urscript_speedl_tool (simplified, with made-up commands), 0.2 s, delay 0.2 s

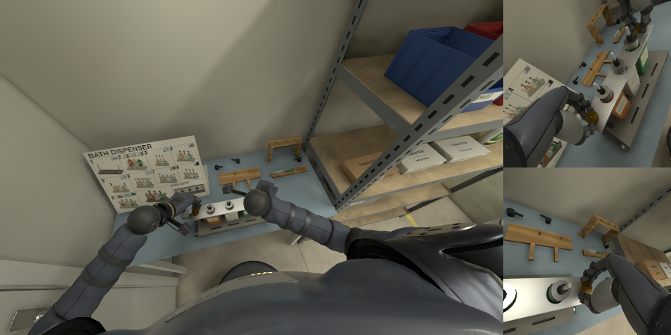R 38 625 288, 0 100 0, 35 0 93, 17, tips 14 31 123, 23 61 124, 7 65 125, -10 43 56, -22 42 51. L -223 625 231, 1 100 0, -34 0 -94, 15, tips 15 -33 123, 24 -67 126, 6 -60 124, -10 -43 56, -22 -42 51. Base. Camera 763, 0 82 57, 100 0 0

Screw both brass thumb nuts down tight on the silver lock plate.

right: speedl(in_tool([0.000, 0.000, 0.000, 0.00, 0.00, 0.00]), a=5)
right: rq_move(209)
right: set_thumb([-0.015, -0.093, 0.030])
right: set_index([0.007, 0.041, 0.011])
right: set_middle([0.002, 0.058, 0.020])
right: set_ring([0.000, 0.000, 0.000])
right: set_little([0.000, 0.000, 0.000])
left: speedl(in_tool([0.001, 0.002, 0.002, 0.00, 0.00, 0.00]), a=5)
left: rq_move(215)
left: set_thumb([-0.001, 0.086, 0.028])
left: set_index([0.011, -0.070, 0.020])
left: set_middle([0.002, -0.019, 0.006])
left: set_ring([0.000, 0.000, 0.000])
left: set_little([0.000, 0.000, 0.000])
set_base([0.000, 0.000, 0.00])
